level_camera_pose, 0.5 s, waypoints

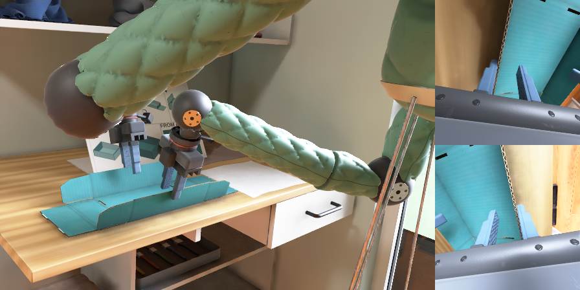R -84 359 945, -20 96 22, 64 30 -71, 33. L -199 359 1072, 20 95 -22, 65 -30 -70, 33. Base. Camera 1221, 2 25 97, 100 -7 0
R479590486480596522564530429033 L450590518520595478565470430033 B500500500

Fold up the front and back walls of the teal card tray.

R480590485480595522564530429032 L449590519520595478564470430032
